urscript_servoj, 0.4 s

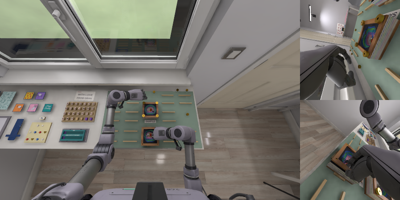R joints -22 -2 118 -143 95 90, 235 -55 69, 4 4 -100, -4 100 4, 3, tips 15 37 123, 21 55 125, 5 55 125, -12 42 56, -28 40 51. L joints 13 3 79 -120 72 57, 535 64 109, 59 -26 -77, 21 96 -16, 11, tips 15 -28 108, 23 -65 109, 5 -44 74, -11 -40 66, -27 -38 60. Torso joints 667. Base. Head 0 69. Camera 216 0 814, 36 0 -93, 0 -100 0
servoj([-0.3820, -0.0385, 2.0595, -2.4924, 1.6584, 1.5674]) # right
rq_move(247) # right
set_thumb([0.015, 0.037, 0.123]) # right
set_index([0.021, 0.055, 0.125]) # right
set_middle([0.005, 0.055, 0.125]) # right
set_ring([-0.012, 0.042, 0.056]) # right
set_little([-0.028, 0.040, 0.051]) # right
servoj([0.2252, 0.0590, 1.3724, -2.0972, 1.2491, 0.9960]) # left
rq_move(225) # left
set_thumb([0.015, -0.028, 0.108]) # left
set_index([0.023, -0.065, 0.109]) # left
set_middle([0.005, -0.044, 0.074]) # left
set_ring([-0.011, -0.040, 0.066]) # left
set_little([-0.027, -0.038, 0.060]) # left
set_torso([0.667])
set_base([0.000, 0.000, 0.0000])
set_head([0.0017, 1.1984])

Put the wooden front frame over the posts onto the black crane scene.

servoj([-0.3815, -0.0383, 2.0625, -2.4918, 1.6611, 1.5698]) # right
rq_move(241) # right
set_thumb([0.015, 0.035, 0.123]) # right
set_index([0.021, 0.058, 0.125]) # right
set_middle([0.005, 0.059, 0.125]) # right
set_ring([-0.012, 0.041, 0.060]) # right
set_little([-0.028, 0.038, 0.054]) # right
set_index([0.022, -0.065, 0.109]) # left
set_ring([-0.012, -0.040, 0.066]) # left
set_base([0.000, 0.000, -0.0001])
set_head([-0.0008, 1.1981])
